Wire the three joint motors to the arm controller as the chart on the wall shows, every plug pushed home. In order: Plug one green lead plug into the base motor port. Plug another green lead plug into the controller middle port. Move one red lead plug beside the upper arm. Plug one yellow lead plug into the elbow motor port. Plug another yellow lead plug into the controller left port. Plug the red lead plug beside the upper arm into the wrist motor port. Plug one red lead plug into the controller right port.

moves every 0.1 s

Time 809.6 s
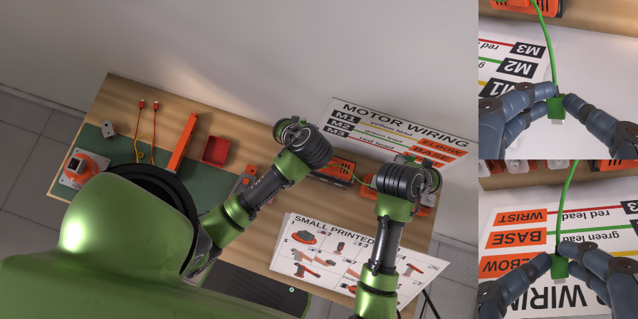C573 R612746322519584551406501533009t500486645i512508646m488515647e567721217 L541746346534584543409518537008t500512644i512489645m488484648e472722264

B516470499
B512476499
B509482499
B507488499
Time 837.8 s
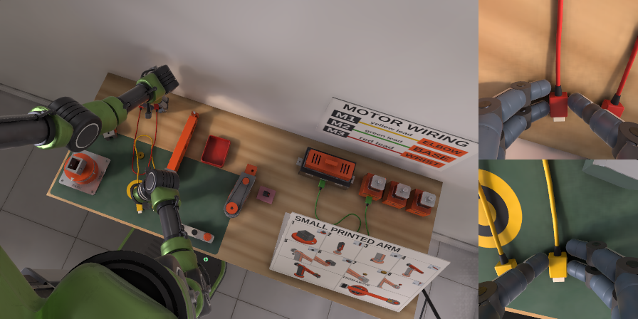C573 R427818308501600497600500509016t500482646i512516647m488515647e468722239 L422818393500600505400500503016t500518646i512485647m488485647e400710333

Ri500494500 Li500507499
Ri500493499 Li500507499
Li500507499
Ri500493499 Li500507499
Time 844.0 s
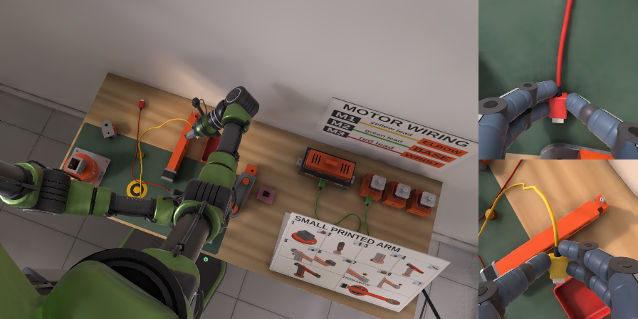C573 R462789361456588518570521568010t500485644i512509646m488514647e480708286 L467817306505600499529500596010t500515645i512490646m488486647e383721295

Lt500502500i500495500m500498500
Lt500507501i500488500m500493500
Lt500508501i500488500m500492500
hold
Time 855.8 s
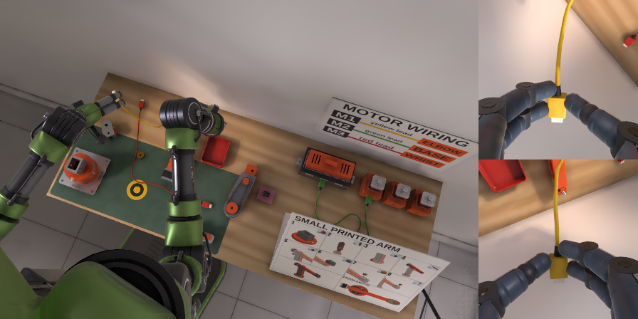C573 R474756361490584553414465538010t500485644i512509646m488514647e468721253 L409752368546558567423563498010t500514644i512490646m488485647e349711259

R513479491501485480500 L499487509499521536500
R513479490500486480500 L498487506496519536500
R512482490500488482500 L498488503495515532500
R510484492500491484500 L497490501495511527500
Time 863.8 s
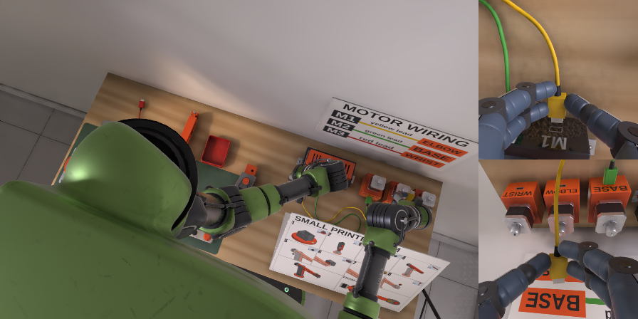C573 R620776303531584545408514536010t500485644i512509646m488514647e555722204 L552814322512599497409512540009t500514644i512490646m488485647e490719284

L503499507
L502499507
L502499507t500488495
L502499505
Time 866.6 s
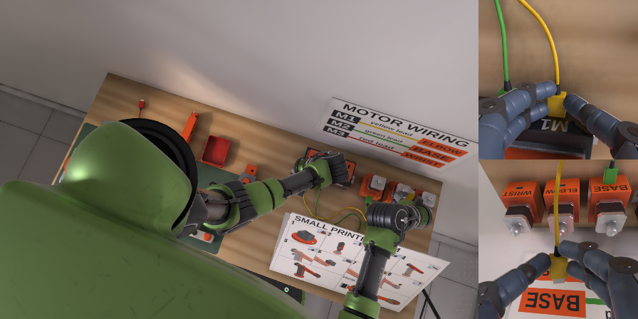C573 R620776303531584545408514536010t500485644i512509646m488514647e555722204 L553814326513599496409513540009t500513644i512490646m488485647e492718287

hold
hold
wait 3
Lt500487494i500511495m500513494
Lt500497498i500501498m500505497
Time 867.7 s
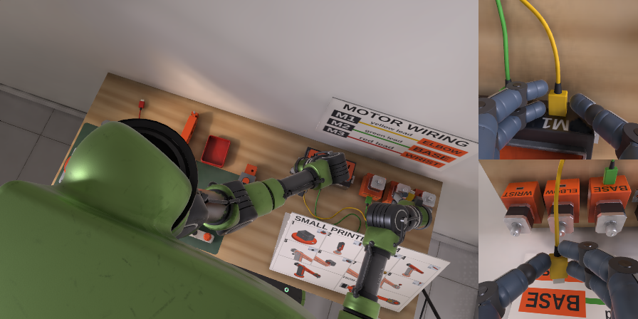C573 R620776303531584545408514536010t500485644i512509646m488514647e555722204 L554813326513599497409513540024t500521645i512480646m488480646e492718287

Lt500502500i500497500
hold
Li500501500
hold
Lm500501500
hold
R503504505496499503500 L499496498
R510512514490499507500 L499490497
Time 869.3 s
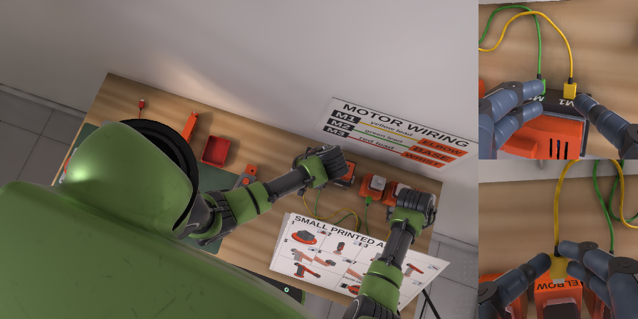C573 R620805294487599505404486526010t500485644i512509646m488514647e568719226 L553795321525596491411527536028t500523645i512478646m488478646e479721280

R502531507 L495478478488496477500
R502517509 L496485477490496479500
R502505507500500499500 L497491482493498485500
hold
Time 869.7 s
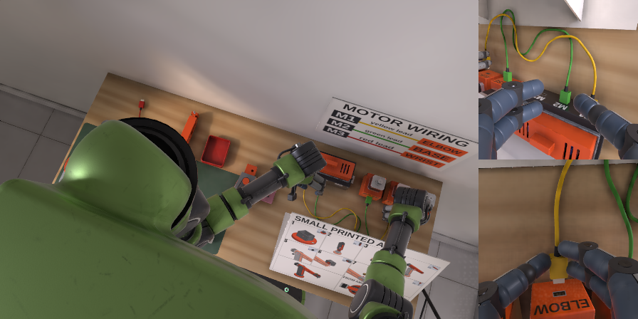C573 R621814297486599504404485525010t500485644i512509646m488514647e572716233 L552789314549585481419552527028t500523645i512478646m488478646e466722273

hold
hold
L500500499
hold
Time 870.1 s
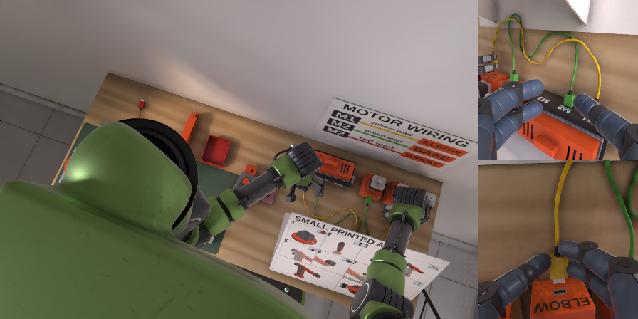C573 R621814297486599504404486525010t500485644i512509646m488514647e572716234 L552788313551584481421554527028t500523645i512478646m488478646e466721273

hold
R499499500t500513495i500489496m500488496
R500499503
R501499506m500488495
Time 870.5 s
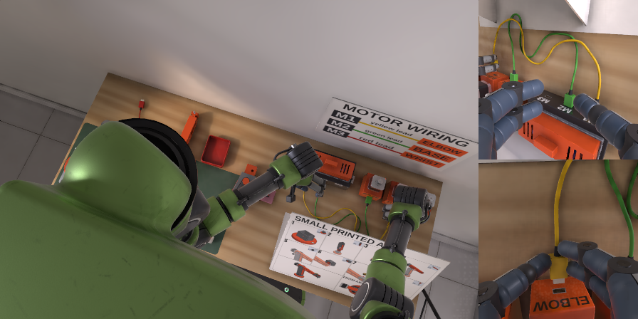C573 R621813298486599504404486525009t500485644i512508646m488514647e572716234 L552788313551584481421554527028t500523645i512478646m488478646e466721273

R502499507499500501500i500489495
R502499507
R502499507
R502499506
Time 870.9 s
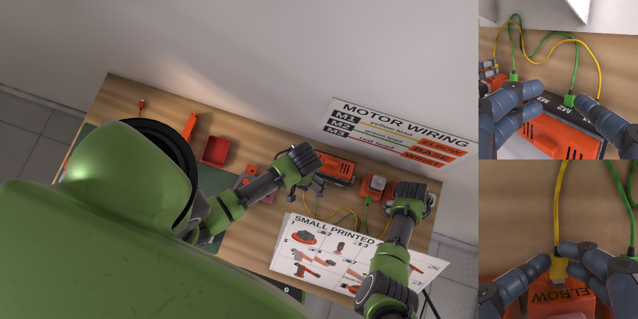C573 R622814300485599503405485526009t500485644i512508646m488514647e574714238 L552788313551584480420554527028t500523645i512478646m488478646e466721273

R502499505
hold
hold
L499500500
hold
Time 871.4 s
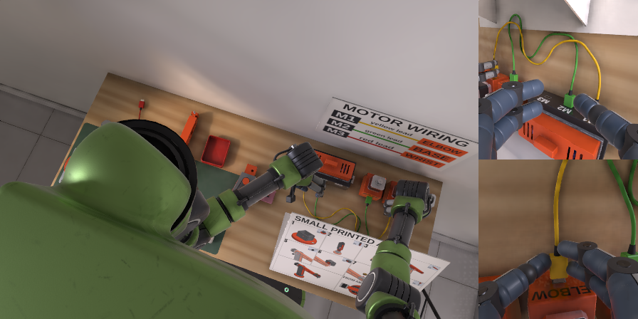C573 R622814301485599502405485526009t500485644i512508646m488514647e575714239 L552788313551584481421554527028t500523645i512478646m488478646e466721273

hold
R501498503
R501498505t500516493i500487494m500485494
R502498508t500517493i500486494
R503497510t500517492
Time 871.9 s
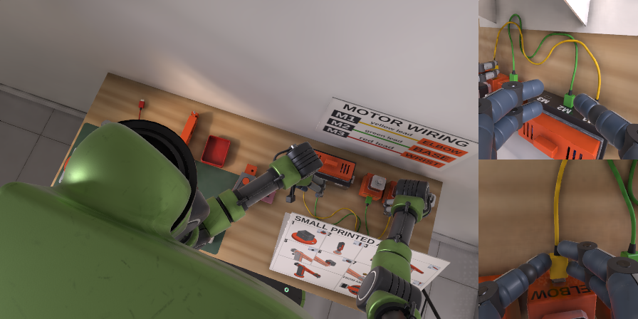C573 R622814301485599502405485526009t500485644i512508646m488514647e576713240 L552788313551584481421554527028t500523645i512478646m488478646e466721273

R504497512m500484493
R505496513
R505496514
hold
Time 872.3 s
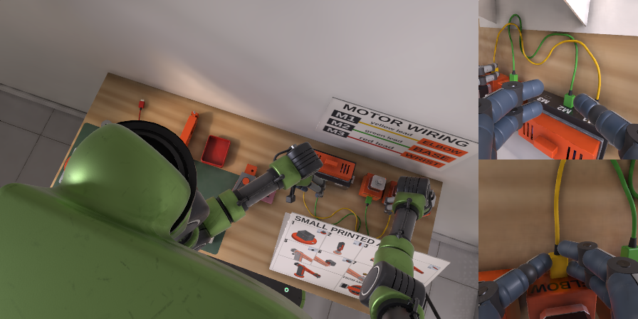C573 R623814302484599501405485526009t500486644i512508646m488514647e577712243 L552788313551584481421554527028t500523645i512478646m488478646e466721273

hold
R504497510
hold
R503497507
R501498504
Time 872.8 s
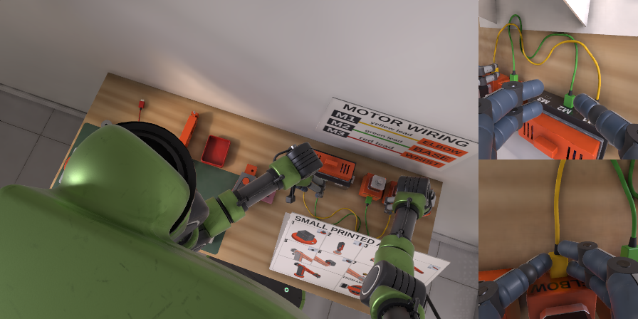C573 R623813303484599501405485526009t500486644i512508646m488514647e577711243 L552788313551584481421554527028t500523645i512478646m488478646e466721273

R500498501
R500498499
hold
hold
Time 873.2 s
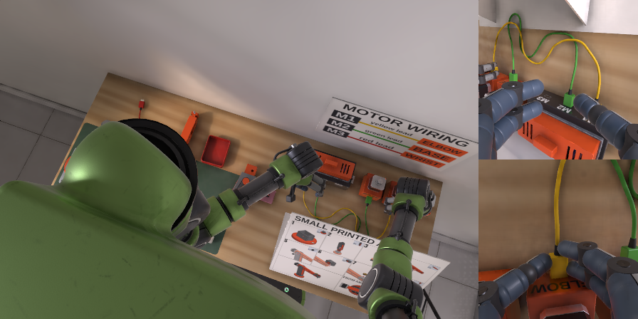C573 R623813302485599502405485526009t500486644i512508646m488514647e576713241 L552788313551584481420554527028t500523645i512478646m488478646e466722273

R499499500501500499500
hold
hold
Rt500516493m500485494
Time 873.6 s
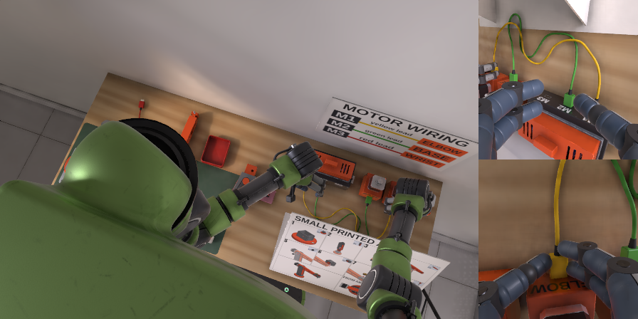C573 R623813302485599503404485526009t500486644i512508646m488514647e576713240 L552788313551584481421554527028t500523645i512478646m488478646e466721273

Rt500511496i500493496m500490496
R500499500t500500499i500505499m500500499
Rt500492501i500513500m500507499
Rt500491502i500514501m500508500
Rt500492502m500507500
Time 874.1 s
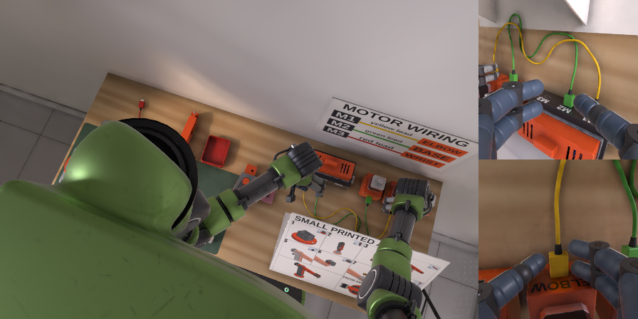C573 R623813302486599503404485526025t500478645i512520646m488520647e576713240 L552788313551584481421554527028t500523645i512478646m488478646e465721273

R499499499t500497500i500504500m500503500
Ri500501500
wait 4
R499498499 L498499501501499500500t500501500i500499500m500499500
R499490498 L493497508504498501500
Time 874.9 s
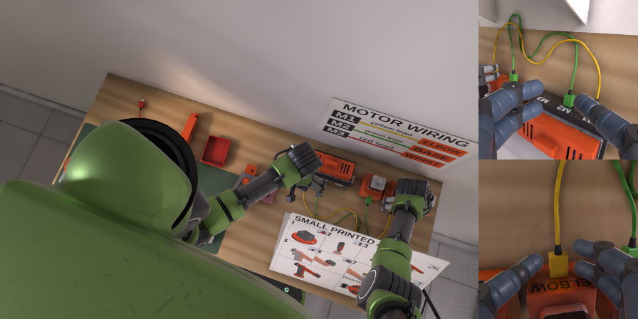C573 R623813302486599503404485526028t500477645i512522647m488522646e576713240 L552788313551584481420554527028t500524645i512478646m488478646e465721273

R498481496 L487496518508497501500
R497470493 L479494529512496502500
R494463492501502500500 L473492537515495503500
R483460498507509502500 L470492542517495504500
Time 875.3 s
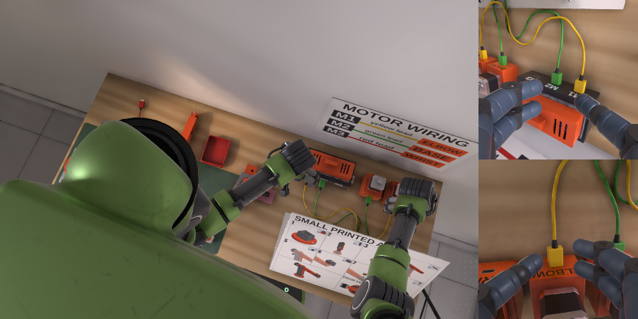C573 R622805301486599503405485526028t500477645i512522647m488522646e572716234 L546787322549587493418549529030t500524645i512477647m488477646e463721270

R470461505513518504500 L469493543518495505500
R458464513518527506500 L469495544518495506500
R450468517520532507500 L469496544518495506500
R444474521519535509500 L469498544517496507500
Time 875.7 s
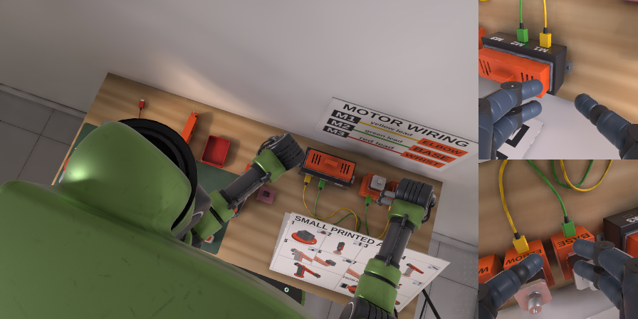C573 R610792304485595526416474547028t500477645i512522647m488522646e564720223 L535785338543589514413537534030t500524645i512477647m488477646e461721268

R440480523518536510500 L469499545517496507500
R436487526516537511500 L469499545517497508500
R433492527514537512500 L470499545517497508500
R431494528511538513500 L470498545516498509500
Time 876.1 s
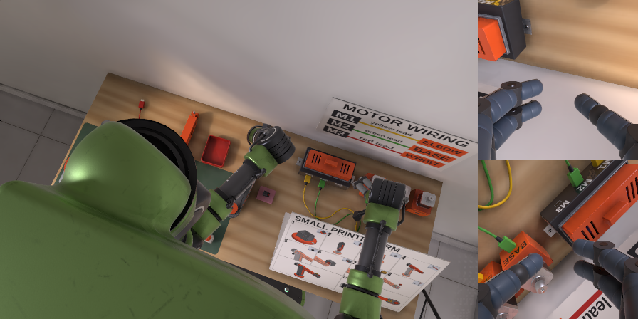C573 R588786313491586550447453571028t500477645i512522647m488522646e559721216 L523784354534588533409522536030t500524645i512477647m488477646e462721267

R432495527508538513500 L470499544516498509500
R439496524504534512500 L473499539514498509500
R449497519502527509500 L478499531511499507500
R468498512501516506500 L487499519507499505500
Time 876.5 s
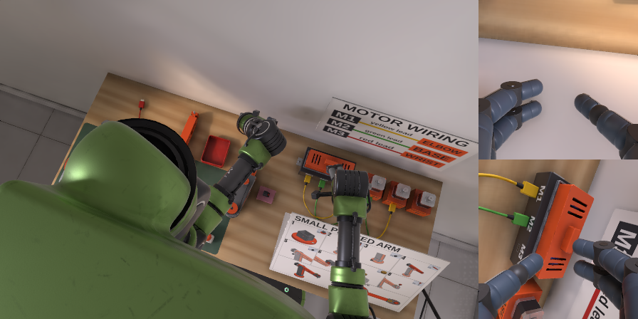C573 R567784322502582557486444581028t500477645i512522647m488522646e557721218 L513784369525585547407507537030t500524645i512477647m488477646e464721268

R484499506 L494499508
R495500501500502502500
R499499499
hold
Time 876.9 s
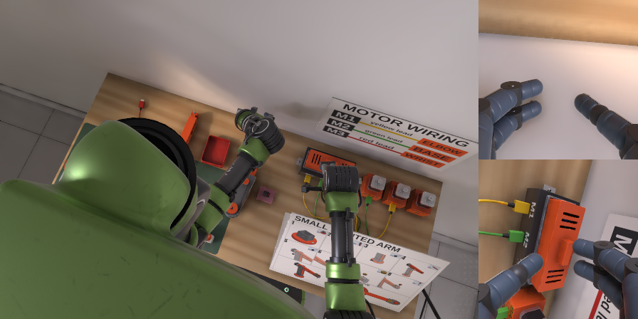C573 R563784323504582557493443582028t500477645i512522647m488522646e556721220 L512784371522584550407503536030t500524645i512477647m488477646e464721269

hold
B498507505
B496518514
B492531523
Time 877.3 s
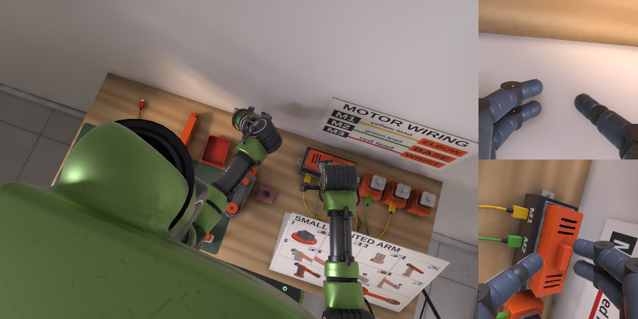C573 R559784325502582557492443582028t500477645i512522647m488522646e553721222 L507784372521584551406502534030t500524645i512477647m488477646e461721270

B489541531
B487550537
B486555541
B485556542
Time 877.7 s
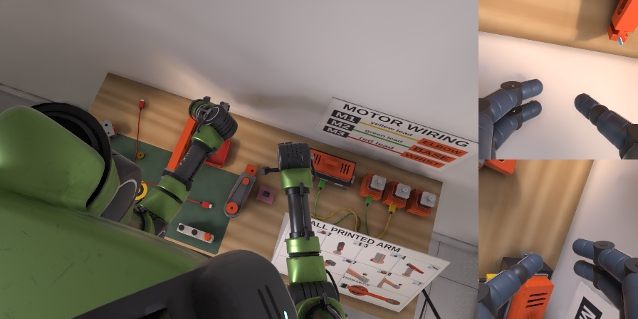C573 R528784340496582557483443580028t500477645i512522647m488522646e534721236 L471784381516584552403503524030t500524645i512477647m488477646e437721273

B485554541
B487549537
B489541531
B492530523
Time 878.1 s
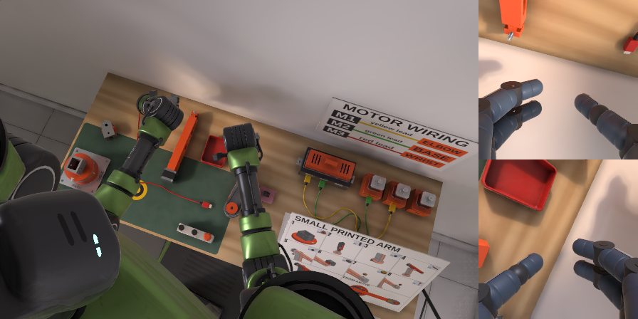C573 R494784350491582556474443578028t500477645i512522647m488522646e513721248 L433784385510584554401504514030t500524645i512477647m488477646e412721274

B495518514
hold
hold
hold
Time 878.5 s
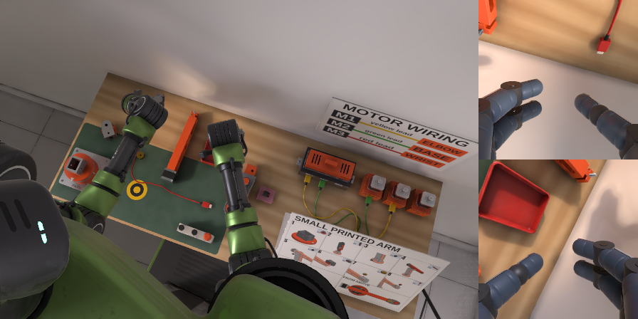C573 R487784352489582556472443578028t500477645i512522647m488522646e508721250 L426784385509584554401503511030t500524645i512477647m488477646e406721274

hold
hold
hold
hold
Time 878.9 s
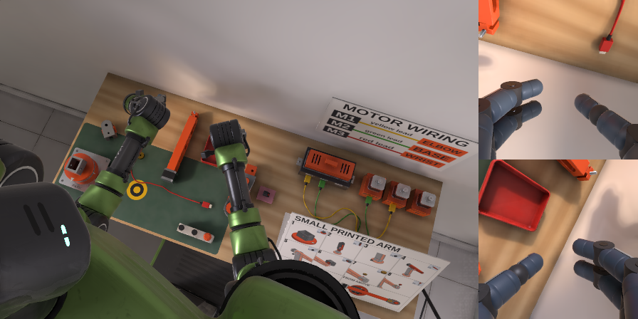C573 R488784352489582556472443577028t500477645i512522647m488522646e508721250 L426784385509584554401503511030t500524645i512477647m488477646e407721274

hold
hold
hold
hold
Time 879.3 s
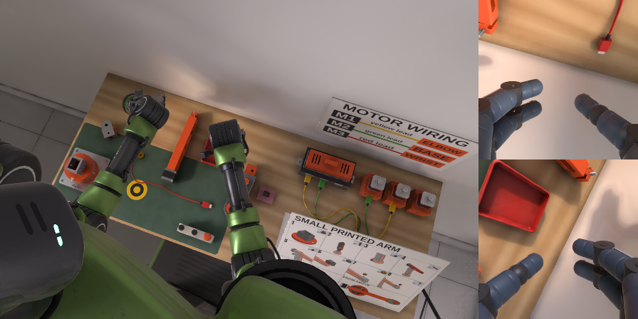C573 R488784352489582556472443578028t500477645i512522647m488522646e508721250 L426784385509584554401503511030t500524645i512477647m488477646e406721274

hold
R490505489496506503500t500499500i500501500m500501500 L492500503495500502500
R481512477491513506500 L483502508489499504500
R471519461484520508500 L474504514483499506500
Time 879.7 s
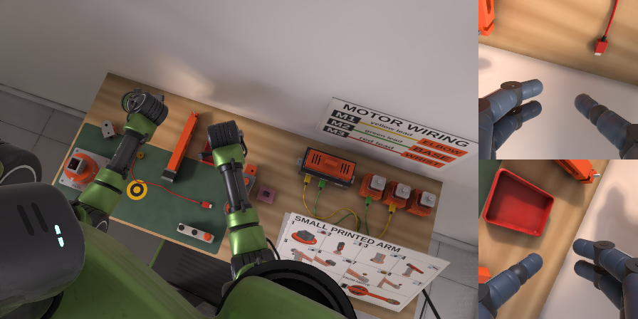C573 R485786349490584553479446581030t500476645i512523647m488523646e507721250 L424784386507587549401502511030t500524645i512477647m488477646e408721276

R467521451479523508500i500501500m500501500 L468508518478499506500
R466521442475524506500 L467515518475500506500
R468518438473524503500 L470522517474500504500
R471514434472523500500 L476528513476500503500
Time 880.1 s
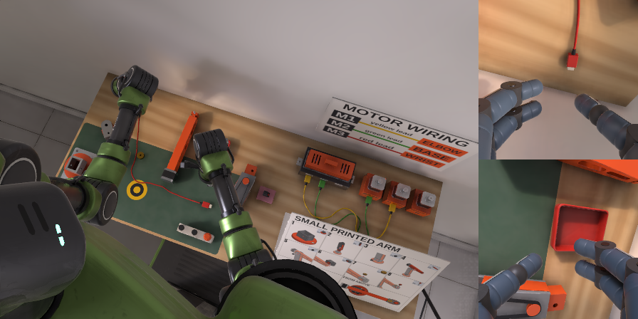C573 R474793330497595531508470595031t500476645i512523647m488523646e506721249 L413790391501597523401499511030t500524645i512477647m488477646e412721293

R475512434473520498500 L482532510480500502500
R481518444477515498500 L489534504487500501500
R488527458483510498500 L496533501
R494532476490506499500 L499529499
